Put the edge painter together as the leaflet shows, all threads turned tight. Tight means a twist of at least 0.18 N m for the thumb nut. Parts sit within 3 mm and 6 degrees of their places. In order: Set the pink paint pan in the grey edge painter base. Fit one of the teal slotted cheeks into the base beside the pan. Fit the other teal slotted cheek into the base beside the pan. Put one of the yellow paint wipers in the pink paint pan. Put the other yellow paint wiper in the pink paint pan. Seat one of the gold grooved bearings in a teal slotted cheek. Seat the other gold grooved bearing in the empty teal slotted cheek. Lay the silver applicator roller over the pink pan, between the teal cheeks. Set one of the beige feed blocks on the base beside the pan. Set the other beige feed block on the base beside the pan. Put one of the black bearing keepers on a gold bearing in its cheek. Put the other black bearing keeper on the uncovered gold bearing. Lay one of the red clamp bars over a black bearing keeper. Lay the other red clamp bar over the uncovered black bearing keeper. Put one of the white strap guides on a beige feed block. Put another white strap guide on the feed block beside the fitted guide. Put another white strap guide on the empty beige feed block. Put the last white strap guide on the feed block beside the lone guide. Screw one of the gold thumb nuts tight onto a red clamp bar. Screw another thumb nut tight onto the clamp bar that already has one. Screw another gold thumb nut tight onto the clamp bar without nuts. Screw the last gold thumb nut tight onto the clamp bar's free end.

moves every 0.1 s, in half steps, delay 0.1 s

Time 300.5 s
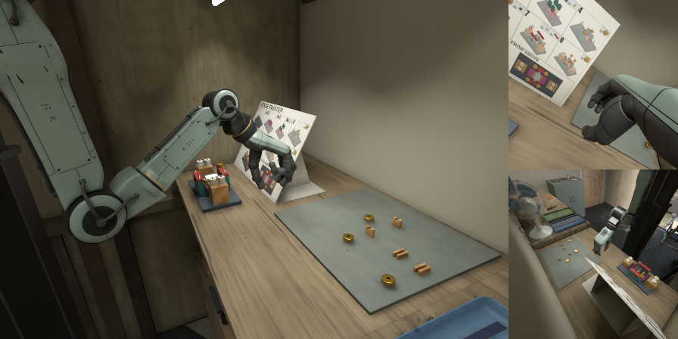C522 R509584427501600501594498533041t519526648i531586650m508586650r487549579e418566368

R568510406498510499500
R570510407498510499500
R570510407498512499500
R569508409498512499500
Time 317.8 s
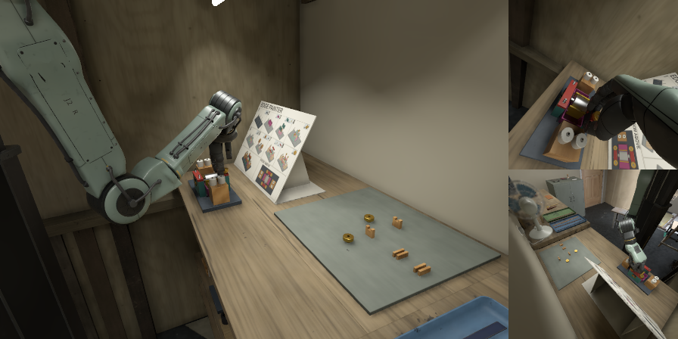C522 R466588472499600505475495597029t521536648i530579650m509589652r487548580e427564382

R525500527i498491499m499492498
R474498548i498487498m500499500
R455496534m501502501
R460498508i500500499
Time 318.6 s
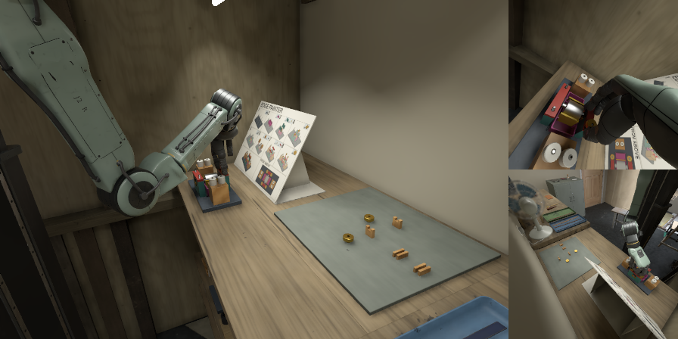C522 R463588478500600504475496597032t519528649i530579650m509579650r487548580e426564383

R526502460t501504499
R552500500t499499500
R573502509t498497501m498493498
R569502508m498488497
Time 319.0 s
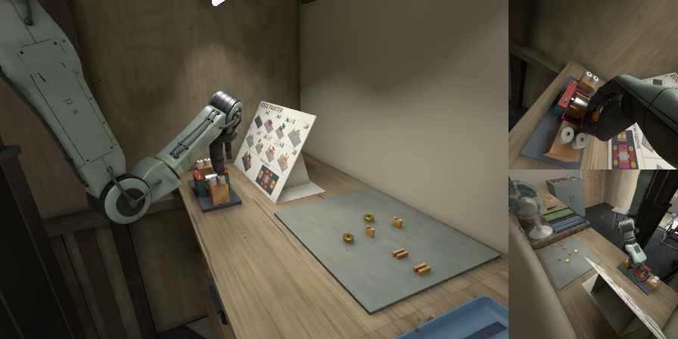C522 R468588472499600504474495597031t521535648i531581650m510588652r487548580e429563383

R529500528m499490497
R479498550t499500500i498487498m500499500
R457496535
R458498507i500499500m500503501
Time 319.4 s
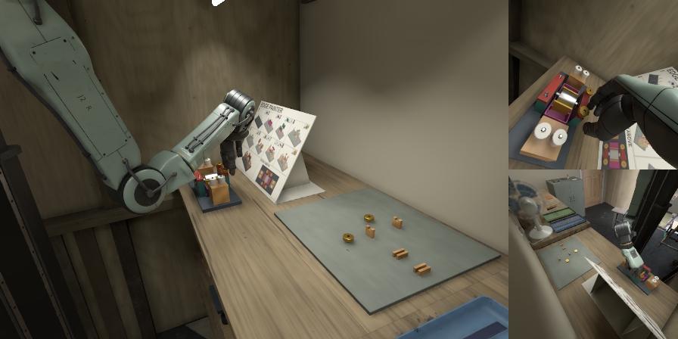C522 R472588478499600504475496597026t520533649i530579650m508576649r487548580e432562387

R458500499i500501500
R464500501t508507499
R490500491t512511499i500501500
R517500480t515515499
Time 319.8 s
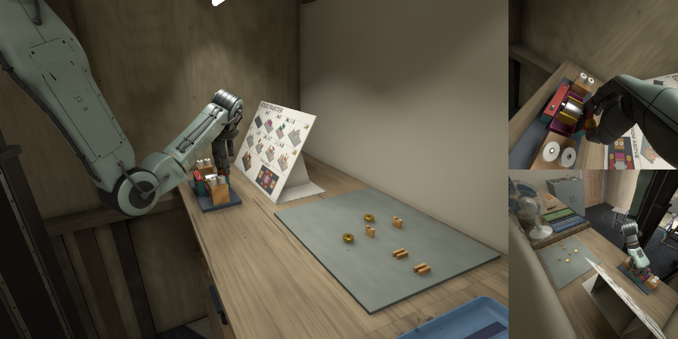C522 R465588478499600504475496597036t514523649i531578650m508579650r487548580e428563385

R522500484t507513498
Rt503509498
R505500497
Rt499504499
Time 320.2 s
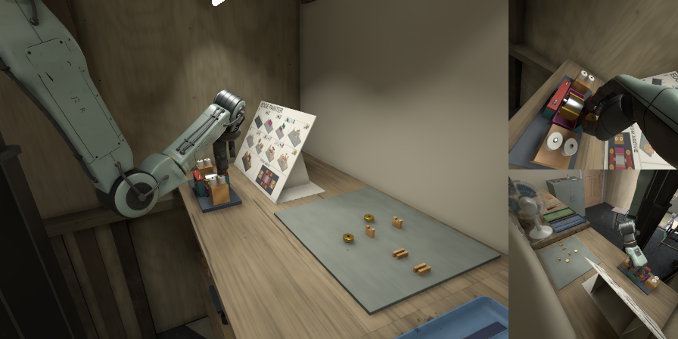C522 R467588476499600504475496597023t525536648i531579650m508579650r487548580e428563384

Rt496499500m500499500
Rt495496501i500496500m500495500
R502498501
Ri500496500m500495500
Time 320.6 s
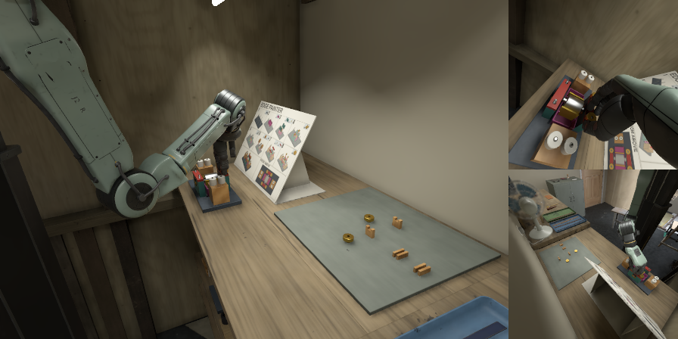C522 R467588476499600504475496597023t521534648i531577650m508576650r487548580e429563384

R500502500t499499500i500496500m500495500
Ri500496500m500495500
R500502500500502500500i500496500m500501500
R501500498500520500500i500496500
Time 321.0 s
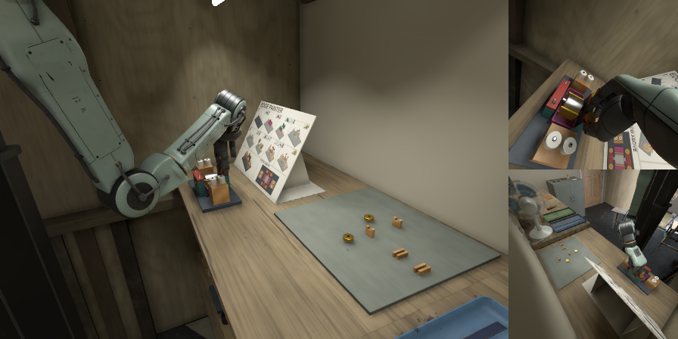C522 R468588476499600504476496597020t520533649i531572650m508572650r487548580e429563384

R499500497500540500500t500510498i499497499m500495498r500500499
R499500497500548500500t501519495i498493497m500489496r500500496
R501500498500550500500t502527491i498488495m499485494
R500500500500550500500r500500496
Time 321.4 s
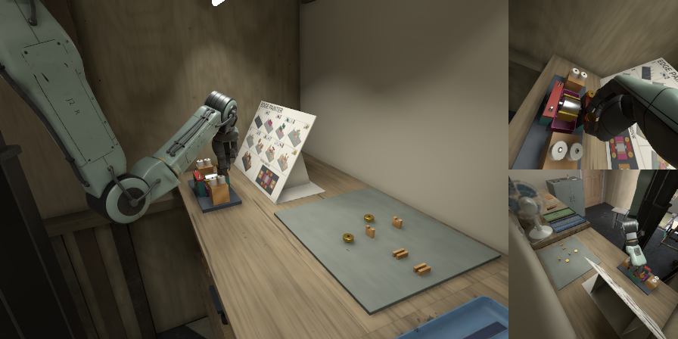C522 R467588476500600504505496600016t518537648i530571649m508572650r487549577e422565379

R502500501500550500500t505521493i498490496m499487494r500500497
R502498501501548498500t507518495i498492497m500488495r500500497
R503498499501548498500t508521494i497491497m500487494r500501497
R503500499500550500500t509524492i497490496m499485493r500501497
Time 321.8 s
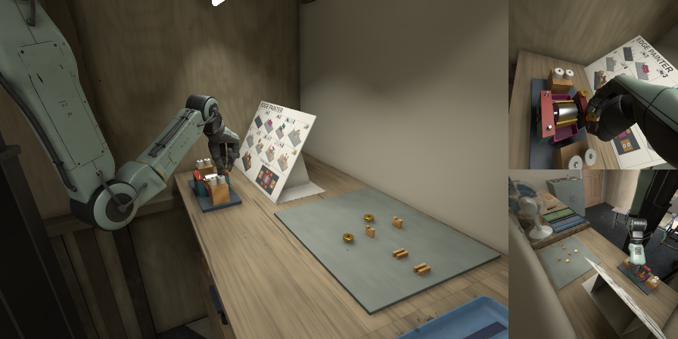C522 R467588476501600503541496591014t515537648i531569649m508572650r487549573e418565376

R503500499500550500500r500501497
R503500499500550500500t510524492r500501497
R503500499500552500500t511524492r500501497
R503500499498552499500
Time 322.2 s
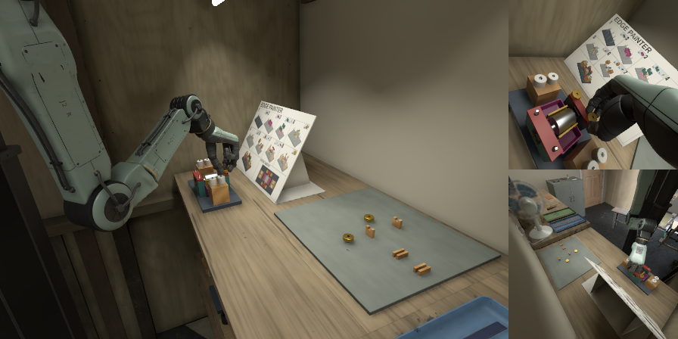C522 R467588476502600503572496570014t514538647i531569649m508572650r486550569e417565377

R503500497498550499500t513524492r500501499
R503500497498550499500
R500498500499548502500t515525492i498489496
R497498503499530502500i497487495m499491495
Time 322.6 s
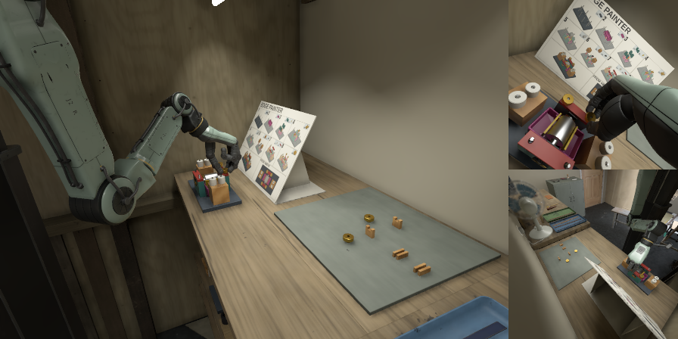C522 R468588475503600502592496538013t514538647i531571649m508567648r486551568e417564383

hold
Rt516525491i497486495m500491496
hold
R500500500500500500500
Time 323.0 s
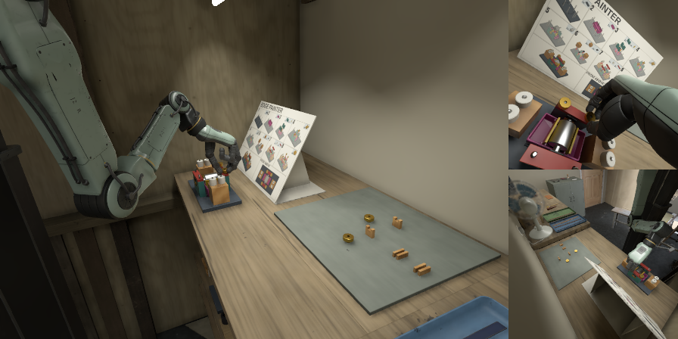C522 R468588475503600501595496530013t514538647i531571649m507568648r486551568e417564384

hold
Rt517525491i496485494
hold
Rt513522493i497487495m499492496
R499500504t507509498i499494498m500497499
R496502505t499500500i501500500m501500500
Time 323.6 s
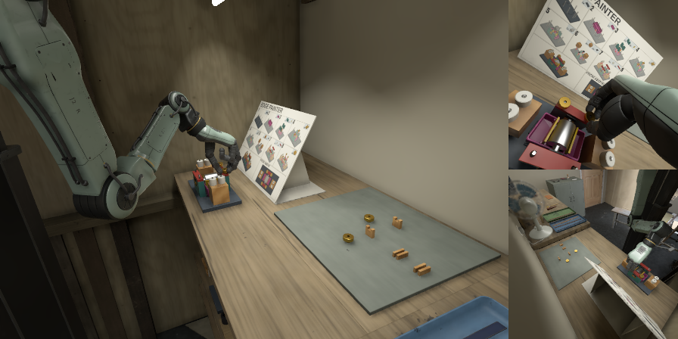C522 R468588475504600502595496531013t514538647i532572650m508568648r486551568e417564384

Rt500499500i500501500m500501500
hold
Rt502499500i499501500m500501500
Rt502498500i500503500m500502500
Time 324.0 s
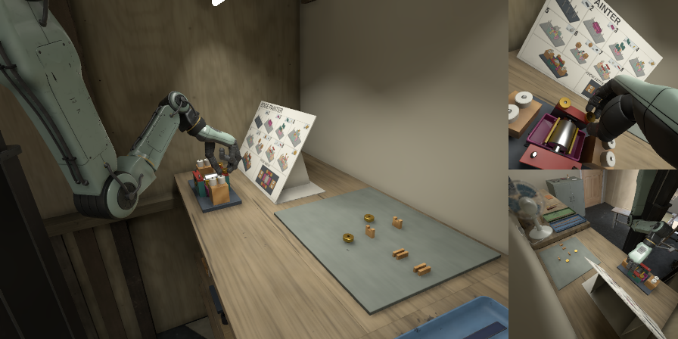C522 R468588475504600502595496530017t513536648i532573650m508570649r486551568e417564384

Rt503494500i500507500m501508500r500499502
Rt505490500i499511500m500515500r500499506
Rt504492501i499510500m500518500r500497508
Rt503496501i499506500m500509501r500498508
